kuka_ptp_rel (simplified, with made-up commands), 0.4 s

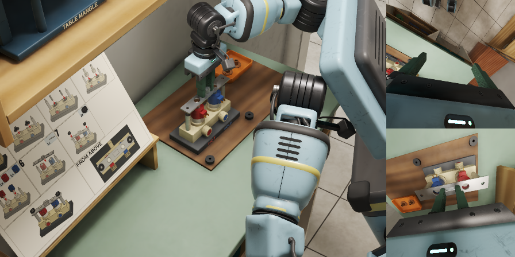R joints 137 35 -91 82 -79 99 -109, 580 -215 150, 0 0 -100, 40 92 0, 23. L joints 150 38 -68 116 131 -112 91, 331 155 301, 0 0 -100, 0 100 0, 110. Torso joints 346. Base. Camera 320 846 1110, 19 -68 -71, -97 -26 -1

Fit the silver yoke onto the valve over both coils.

R: PTP_REL {A1 -0.79, A2 0.19, A3 -0.19, A4 0.55, A5 -0.52, A6 -0.79, A7 0.22}
R: GRIP(17.5)
